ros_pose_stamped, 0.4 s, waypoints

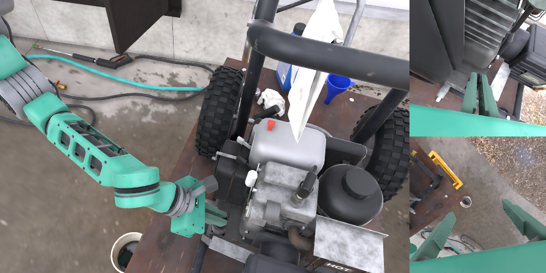R 474 -34 921, 0 0 -100, 0 -100 0, 104. L 527 351 757, 58 47 -67, 63 -77 1, 7. Base. Camera 625 111 1447, -34 46 -82, 76 65 5
right_pose: {position: {x: 0.4743, y: -0.0345, z: 0.9210}, orientation: {x: -1.000, y: 0.000, z: 0.001, w: 0.001}}
right_gripper: {position: 0.1040}
left_pose: {position: {x: 0.5272, y: 0.3509, z: 0.7569}, orientation: {x: -0.860, y: -0.309, z: -0.384, w: 0.134}}
left_gripper: {position: 0.0067}
base: {forward: 0.0000, left: 0.0000, turn_left: 0.000}

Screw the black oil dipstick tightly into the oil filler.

right_pose: {position: {x: 0.4750, y: -0.0349, z: 0.9213}, orientation: {x: -1.000, y: 0.000, z: 0.000, w: 0.000}}
left_pose: {position: {x: 0.5271, y: 0.3502, z: 0.7570}, orientation: {x: -0.875, y: -0.263, z: -0.390, w: 0.114}}
left_gripper: {position: 0.0418}
